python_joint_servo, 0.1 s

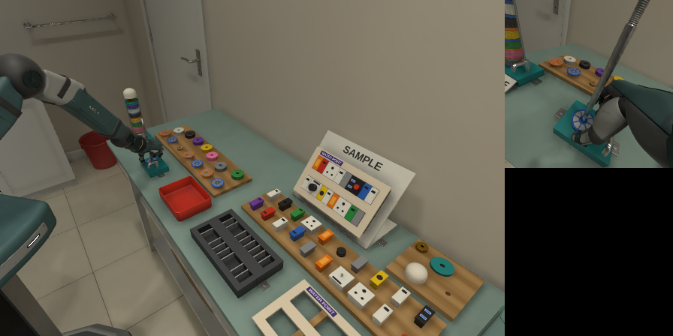R joints -81 53 93 -8 35, 130 664 43, -31 23 -92, 59 81 0, 37, tips 15 11 125, 15 83 125, 6 44 74. Torso joints 641. Base. Camera 762 -243 718, -19 79 -58, 98 22 -1
arm.servo_j([-1.419, 0.918, 1.627, -0.148, 0.610])
arm.gripper.move(0.037)
arm.move_thumb(0.015, 0.011, 0.125)
arm.move_index(0.015, 0.083, 0.125)
arm.move_middle(0.006, 0.044, 0.074)
torso.move(0.641)
base.move(0.000, 0.000, 0.000)

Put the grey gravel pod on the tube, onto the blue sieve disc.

arm.servo_j([-1.409, 0.878, 1.636, -0.117, 0.616])
arm.gripper.move(0.039)
arm.move_thumb(0.015, 0.010, 0.125)
arm.move_index(0.015, 0.084, 0.125)
base.move(0.000, 0.000, 0.001)
